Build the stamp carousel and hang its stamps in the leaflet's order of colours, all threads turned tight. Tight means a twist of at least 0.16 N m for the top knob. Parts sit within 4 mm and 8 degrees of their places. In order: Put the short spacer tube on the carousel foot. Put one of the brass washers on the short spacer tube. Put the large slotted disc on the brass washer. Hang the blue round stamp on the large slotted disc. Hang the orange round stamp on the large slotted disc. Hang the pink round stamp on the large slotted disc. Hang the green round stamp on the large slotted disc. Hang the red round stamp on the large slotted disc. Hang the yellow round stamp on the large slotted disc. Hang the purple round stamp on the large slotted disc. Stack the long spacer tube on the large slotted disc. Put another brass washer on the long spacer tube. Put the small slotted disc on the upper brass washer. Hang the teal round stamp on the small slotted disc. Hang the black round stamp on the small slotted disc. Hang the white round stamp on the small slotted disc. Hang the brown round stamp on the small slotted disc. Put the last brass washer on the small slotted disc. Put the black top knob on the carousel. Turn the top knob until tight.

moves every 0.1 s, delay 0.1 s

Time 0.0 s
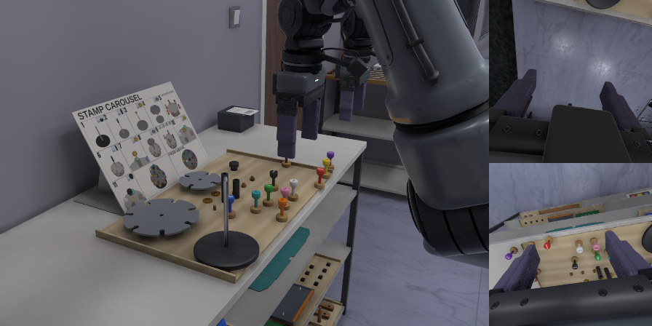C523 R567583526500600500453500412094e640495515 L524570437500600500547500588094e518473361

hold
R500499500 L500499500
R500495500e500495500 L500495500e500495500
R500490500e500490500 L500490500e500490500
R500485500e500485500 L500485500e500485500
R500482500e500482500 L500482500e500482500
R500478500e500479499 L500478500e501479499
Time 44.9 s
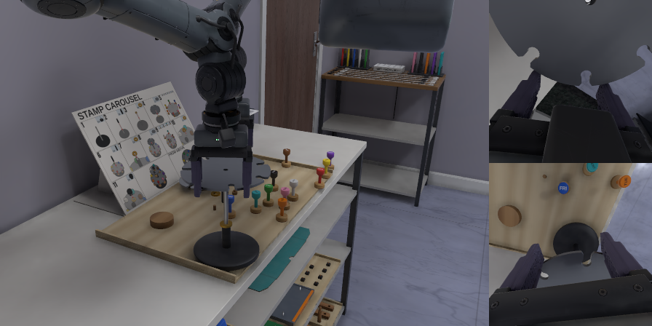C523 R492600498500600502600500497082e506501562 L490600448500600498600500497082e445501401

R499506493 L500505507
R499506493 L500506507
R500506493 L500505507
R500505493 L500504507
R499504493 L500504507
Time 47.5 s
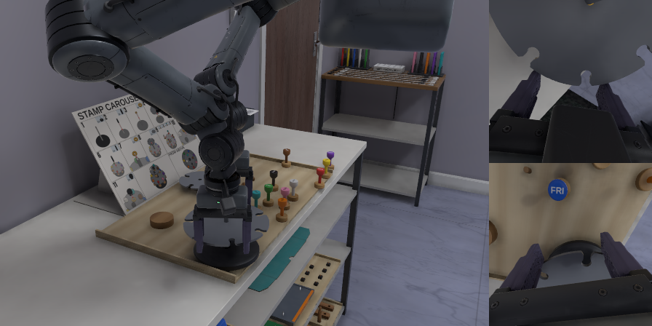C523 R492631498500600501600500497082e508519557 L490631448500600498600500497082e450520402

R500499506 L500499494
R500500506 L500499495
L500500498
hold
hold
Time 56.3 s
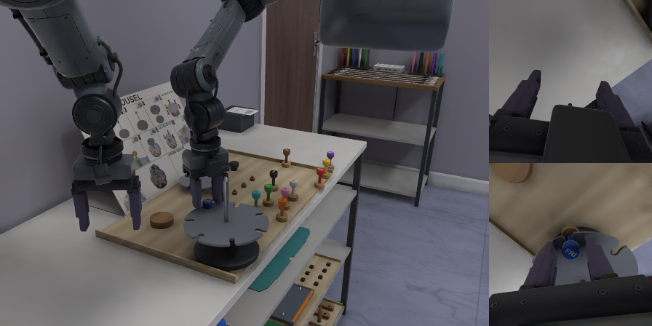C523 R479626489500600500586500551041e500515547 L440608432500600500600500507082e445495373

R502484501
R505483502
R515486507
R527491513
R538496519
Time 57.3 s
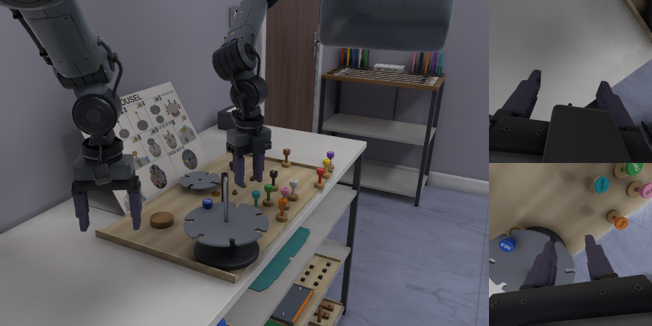C523 R508618504499600500587501550041e516511569 L440608432500600500600500507082e445495373

R540517519e540517522
R532519516e540519517
R519518510e531518510
R508514504e516512503
R501508501500500500500e505506500
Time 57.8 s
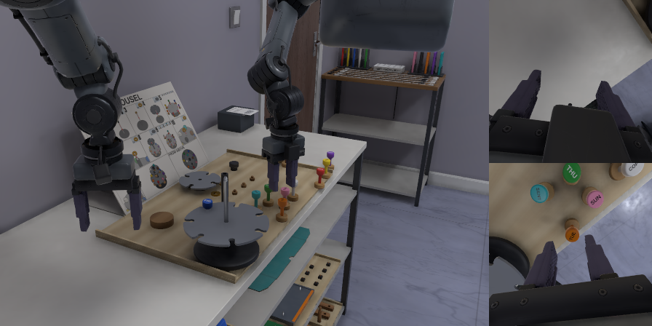C523 R525627512500600500587500550041e533519577 L440609433500600500600500507082e445495373

hold
R500500500
hold
hold
R500504500
R500509500
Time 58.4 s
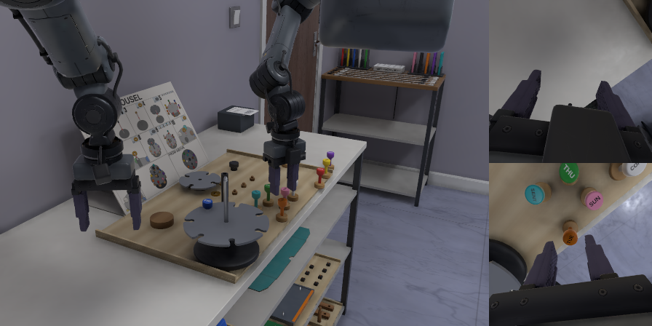C523 R525628512500600500587500550041e534520577 L440608432500600500600500507082e445495373

R500515499
R499518499
R500515500
R500510500
R500506500
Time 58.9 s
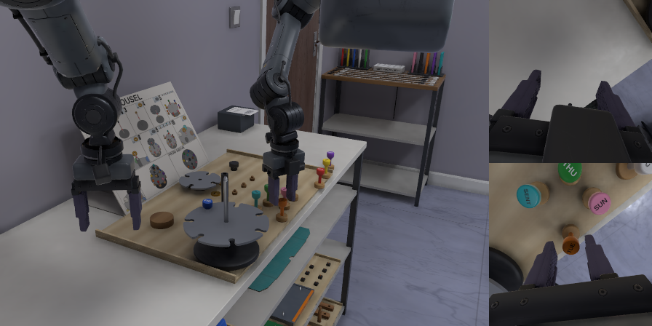C523 R525636512500600500587500550041e534524575 L440608432500600500600500507082e445495373

R500502500
hold
hold
R500500500500500500460
hold
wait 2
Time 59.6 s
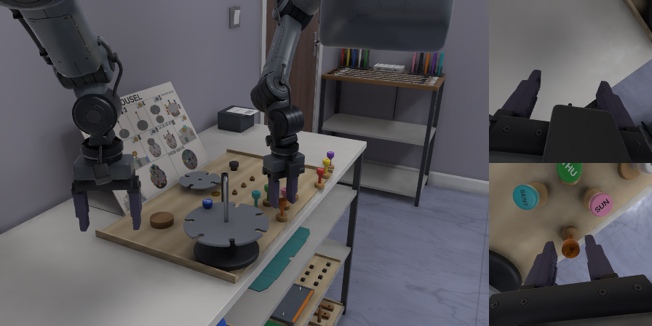C523 R525637512500600500587500550041e534524575 L440608432500600500600500507082e445495373

hold
hold
hold
hold
R500494500
R500486500
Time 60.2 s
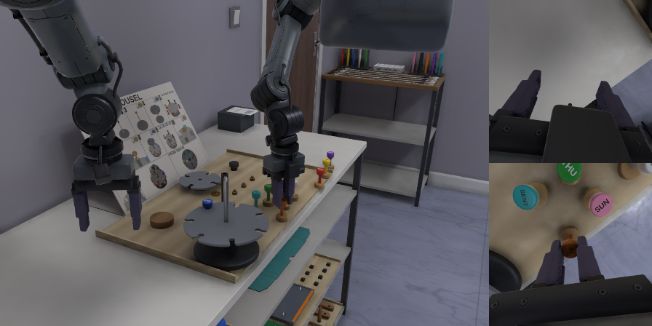C523 R525637512500600500587500550022e534524575 L440608432500600500600500507082e445495373

R500475501
R500466499
R499462495e491483502
R499465488e482486496
R499477475e470499483
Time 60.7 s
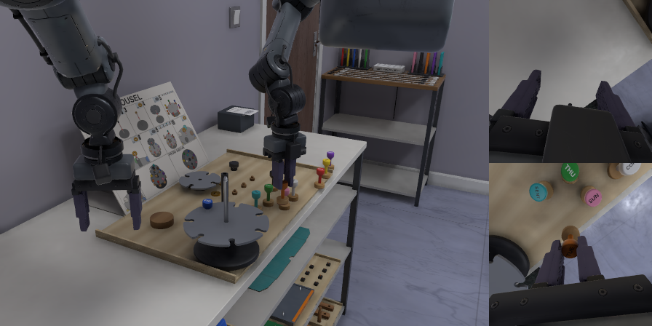C523 R525622511500600500587500550022e533518578 L440608433500600500600500507082e445495373

R499489462
R499496453
R499499450
R498501448e456514442
R498500448e452499435
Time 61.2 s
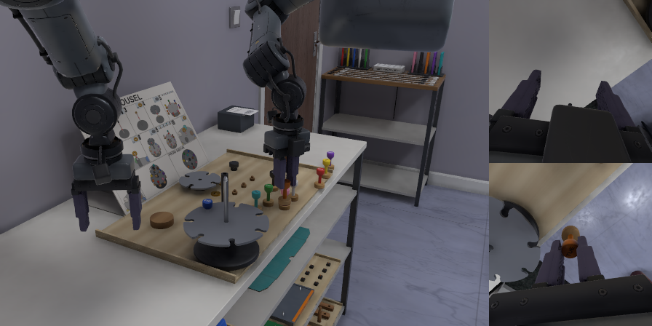C523 R525616490500600500586500550022e514524560 L440608432500600500600500507082e445495373

R496500450e459493435
R493500451e469492439
R486500452e477491445
R478499455e485493455
R470499460
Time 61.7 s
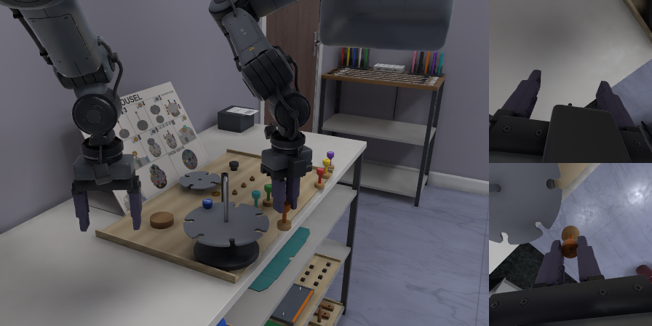C523 R520616460500600500586500550022e492521522 L440609432500600500600500507082e445495373

R464500465
R462501470
R462502475
R469509485
R478516496
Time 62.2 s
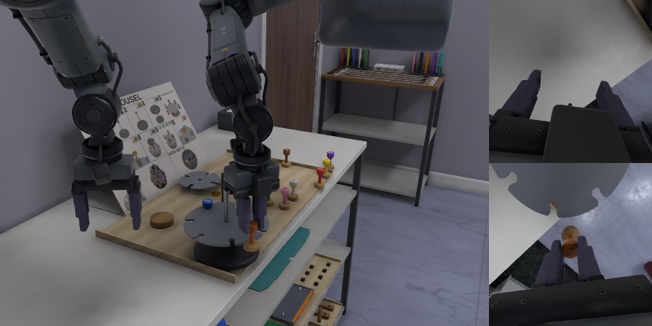C523 R502616444501600500587499550022e491519511 L440608432500600500600500507082e445495373

R488517503e504509503
R495513506e504509506
hold
R500502502
R500500500
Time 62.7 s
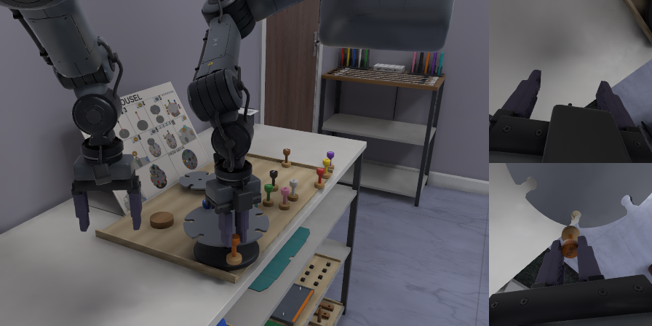C523 R496623444500600500586500550022e492523511 L440608432500600500600500507082e445495373

hold
R500500501
R500500505
R499500510
R498500513
R498501514
